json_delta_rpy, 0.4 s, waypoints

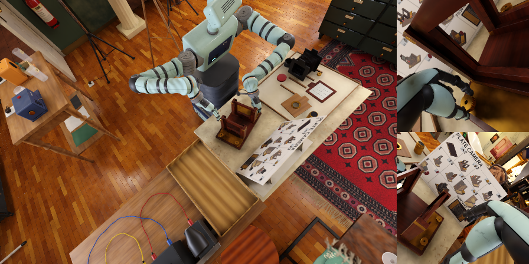R 458 -342 254, 0 0 -100, 99 17 0, 81, tips 13 -10 103, 18 89 104, 3 90 105. L 537 -84 44, 0 0 -100, -97 24 0, 3, tips 0 -30 105, 25 -53 106, 6 -38 58. Base. Camera 867 -563 1037, -43 12 -89, 63 75 -20

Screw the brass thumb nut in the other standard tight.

{"right": {"position": {"x": 0.1, "y": 0.5, "z": 0.1}, "rotation": {"roll": -0.1, "pitch": 0.1, "yaw": -0.2}}, "left": {"position": {"x": 0.6, "y": 0.1, "z": 0.4}, "grip": 0.16, "thumb": {"thumb_x": 5.8, "thumb_y": 7.5, "thumb_z": -0.5}, "index": {"index_x": -6.4, "index_y": -7.9, "index_z": -0.6}, "middle": {"middle_x": 0.0, "middle_y": -0.1, "middle_z": -1.1}}, "base": {"forward": 0.1, "left": 0.5, "turn_left": 0.0}}
